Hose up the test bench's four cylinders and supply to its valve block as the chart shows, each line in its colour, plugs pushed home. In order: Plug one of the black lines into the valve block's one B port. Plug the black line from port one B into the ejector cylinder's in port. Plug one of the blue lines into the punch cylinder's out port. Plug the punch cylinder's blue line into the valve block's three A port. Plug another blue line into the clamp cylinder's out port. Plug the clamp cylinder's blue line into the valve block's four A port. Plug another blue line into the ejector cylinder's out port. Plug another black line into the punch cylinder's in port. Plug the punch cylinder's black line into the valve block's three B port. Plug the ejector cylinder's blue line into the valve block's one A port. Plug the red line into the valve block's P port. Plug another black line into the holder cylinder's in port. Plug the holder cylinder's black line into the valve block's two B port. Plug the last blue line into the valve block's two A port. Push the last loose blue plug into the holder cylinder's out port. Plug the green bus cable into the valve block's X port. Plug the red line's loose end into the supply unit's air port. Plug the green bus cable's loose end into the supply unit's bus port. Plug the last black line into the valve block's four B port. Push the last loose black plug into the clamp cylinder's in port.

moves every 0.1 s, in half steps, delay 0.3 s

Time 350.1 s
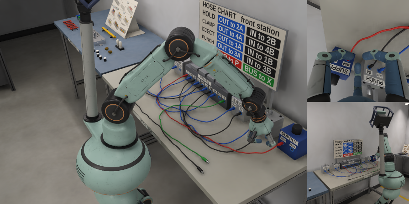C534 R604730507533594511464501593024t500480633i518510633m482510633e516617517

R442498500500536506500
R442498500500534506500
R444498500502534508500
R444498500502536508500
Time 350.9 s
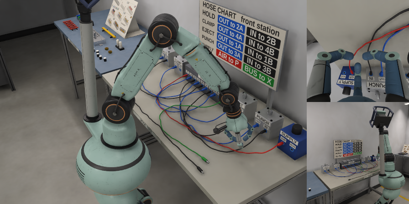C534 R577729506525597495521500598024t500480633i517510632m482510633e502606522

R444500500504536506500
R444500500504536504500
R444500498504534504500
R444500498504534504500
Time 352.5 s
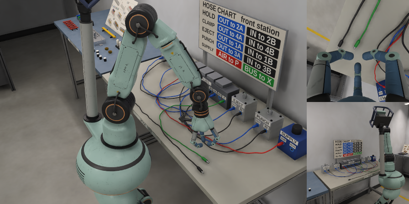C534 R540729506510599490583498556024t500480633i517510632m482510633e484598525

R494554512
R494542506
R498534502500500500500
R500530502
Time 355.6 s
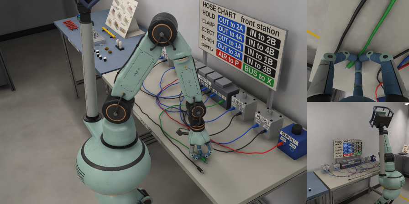C534 R538750509509599489582499557004t500488634i509506634m494505634e503607524

R502474500t500505497i495497497m504497495
R504458502t500505497i496497498m503497496
R504452502
R502460502
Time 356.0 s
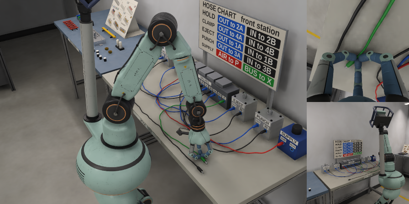C534 R538749509509599489582499557002t500488634i508505633m496503634e502606524

R502478502
hold
hold
hold
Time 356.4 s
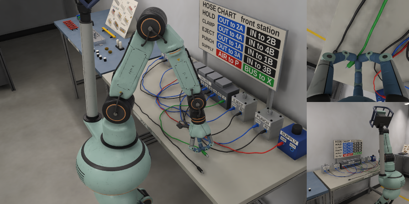C534 R538740509509599489582499557002t500488634i508505633m496504633e493601526

hold
R527498487500494500500t500505497i496497497m504496496
R555494472500490500500t500508494i492495493m508494492
R578492461500486500500t500512492i487492489m513491488
R592490455500482500500t500513491i486491488m514490487
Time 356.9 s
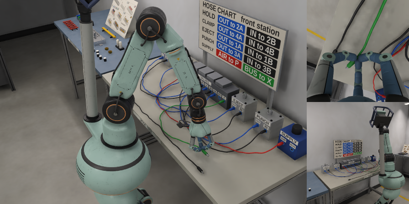C534 R538740510509599489582499557002t500488634i508505633m496504633e492601526

R596488454500480500500t500514490i484491487m515489485
R596488454500480498500t500516488i482490484m518488482
R598488454500480498500t500513491i486492488m514490486
R598488454500482498500t500514490i484491487m515489485
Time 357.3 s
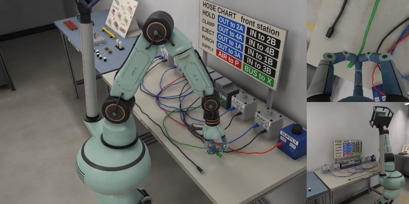C534 R554738502510599490575499566001t500489633i508504632m497504633e500605522

R598488452498482498500t500513490i485491487
R598488452498480498500t500515489i483490485m516488483
R598488454500480498500t500517486i480489481m519487479
R598490454500482498500t500519484i478487478m521485476
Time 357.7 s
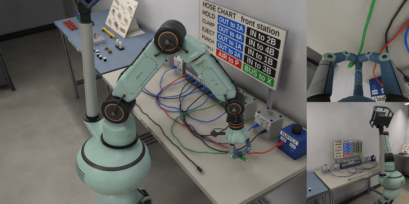C534 R576735492511599492565498576000t500489633i508504632m497504633e510612516

R600490454498482498500t500520483i477487476m522485474
R596490460498480498500t500522481i475486473m524483470
R577494477500474498500t500523478i473485469m526483466
R554500496500468498500
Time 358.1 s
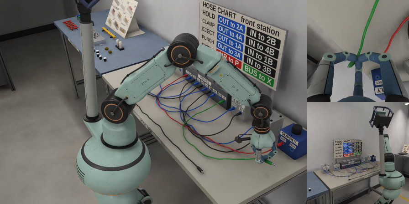C534 R598732481513599494553499585000t500490633i507504632m497504632e521624509

R532502505500464498500t500523479
R512502508500462498500
R502502510500462498500
R500502512500464498500m526482466
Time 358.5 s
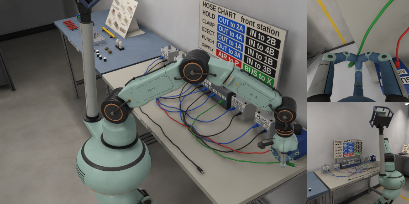C534 R615731476513599496535499594000t500490633i507504632m497504632e530637504

R497504514500464498500
R495506516500462500500
R493506518498462500500
R493506522500462500500
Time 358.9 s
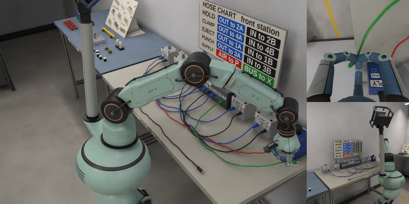C534 R616732479515599500507499600000t500490633i507504632m497504632e531638504

R493506524500462500500t500522480i474486472m525483469
R495508524500462500500t500519484i478488477m522485475
R497508522500462500500t500516488i482490483m519487481
R497510522500464500500t500512491i486492488m515489486
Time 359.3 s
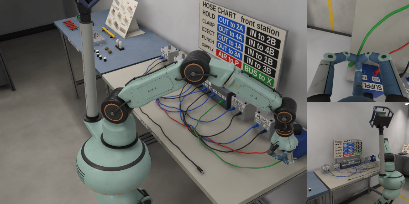C534 R615733483515599504478499598000t500490633i507503632m497504632e530637505

R501512524500472500500
R505514526500480500500t500513490i485492487
R513520529500488500500
R519522531
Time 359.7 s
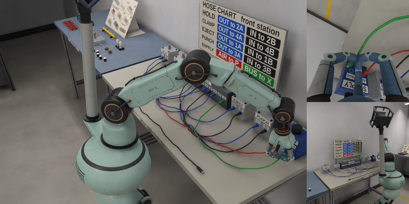C534 R614735488513599507451500587000t500490634i507504632m497504633e531637507

R513512519
R504504506
hold
hold
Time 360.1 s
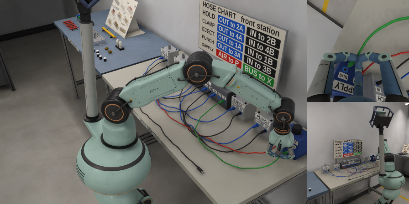C534 R616738493512599509442500582000t500490634i507504633m497504633e533640509

hold
hold
R502500500502502496500
R506498502504506492500
R510498502506506488500
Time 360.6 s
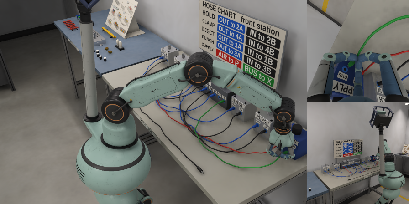C534 R617739495512599509443500582000t500490634i507504633m497504633e533641509

R510500502506506488500
R508502504
R506502506
R506506506
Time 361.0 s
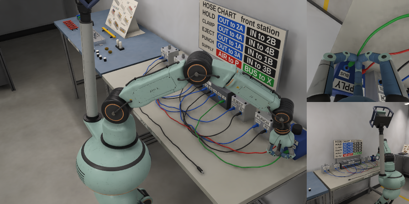C534 R619739496518598511445501583000t500490634i507504633m497504633e532639509

R508506506
R510502506
R510498504
R510496504t500515488i483490484m518488482
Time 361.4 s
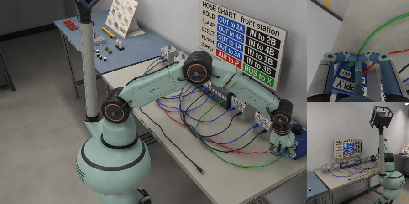C534 R620740497520597512446501584000t500490634i507504633m497504633e533640509

R512498506t500517486i480489480m520486478
R498502500t500519484i478487477m522485475
hold
hold
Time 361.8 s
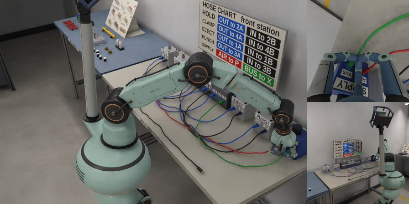C534 R622740497520597512447500585000t500490634i507504633m497504633e534641509

hold
hold
hold
R502496502504500492500t500516488i482490483m518487481
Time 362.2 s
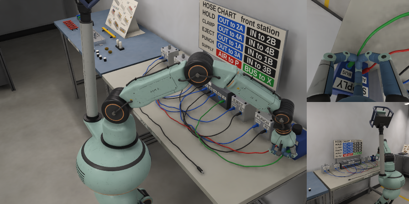C534 R622740498521597512446501584000t500490634i507504632m497504633e533641509

R504496504509500486500t500516487i481490482
R506496504509502484500t500518486i480489480m520486478
R510498504507502486500t500519484i478488478m521485476
R510500504504500490500t500521482i476487474m524484472
R512500506t500522480i474485471m525483468
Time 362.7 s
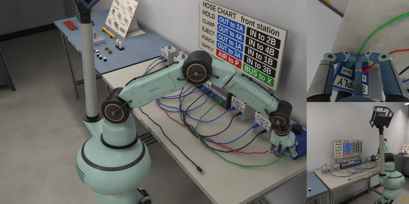C534 R622739498525596515446501584000t500490634i507504633m497504633e532639509

R516500509t500524478i473484468m527482465
R522500511
R524500513
R522500513
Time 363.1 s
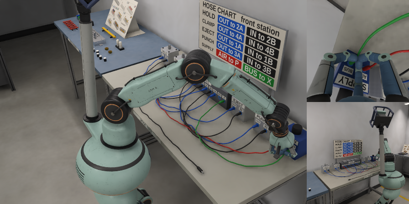C534 R623739498532593518447501585000t500490633i507504632m497504633e531637508

hold
hold
R510498506
R500498502
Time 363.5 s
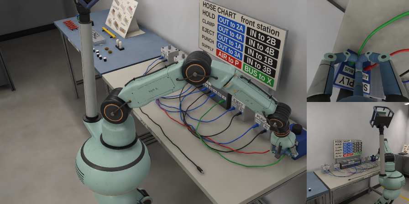C534 R624739499531593519447501585000t500491633i507504632m497505633e532639508

R492500498
R488498496
R492498498
hold
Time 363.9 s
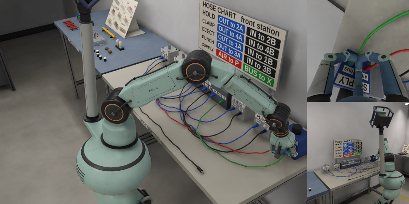C534 R624739499532593518447501585000t500491633i507504632m497505633e532638508

R496500498
hold
Ri473485468m526482466
R494498498t500516485i480489478m519486477
Rt500502494i496498493m502496492
R492496496t500491499i509505500m488504500
R490492494t500490499i511507500m485506500
R482470491t500490501i511507503m486507502
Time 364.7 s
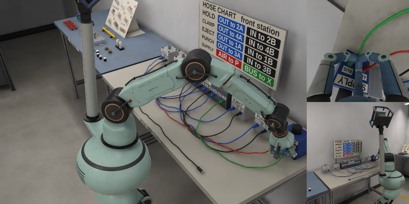C534 R623739498532593518447502585000t500491633i507504632m497504633e531637508

R474452491500502500500t500496501i505503502m494504501
R460456492500514502500
R446470494500526506500t500501500m501500500
R438482494498532506500
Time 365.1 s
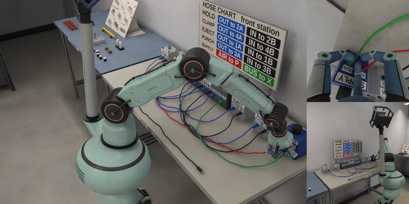C534 R620736497532593518447501585021t500480632i516509632m484509632e529634508

R436494496498534506500
R434500497498536506500
R432500497498536508500
R432498497500538508500
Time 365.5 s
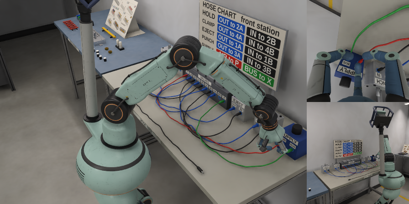C534 R610729495533594513462501592024t500480632i518510633m483510632e520623510

R432500497500538506500
R434500497500536506500
R434500497502536508500
R434500495502536508500
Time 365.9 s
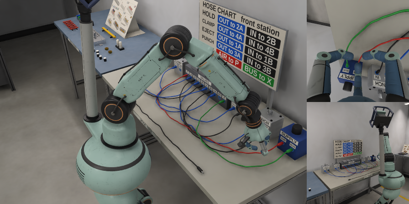C534 R595729494531595503489500599024t500480632i517510633m483510632e512614514

R434500495502536506500
R434498495502536506500
R432500495502536506500
R432500495502536506500
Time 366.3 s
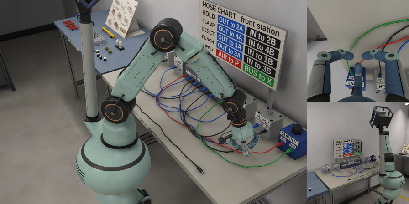C534 R580729493527596496517500599024t500480632i517510633m483510632e505608517

R434500497504536506500
R434500497504538506500
R434500495504536506500
R434498495504536506500
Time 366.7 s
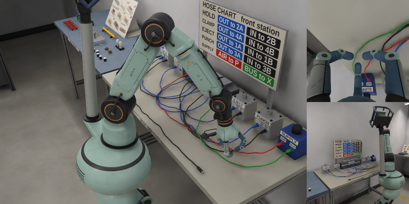C534 R567729492522597491540499592024t500480632i517510633m483510632e497604518

R432498495504538506500
R434500495504536504500
R438500496504534504500
R448500496504530504500
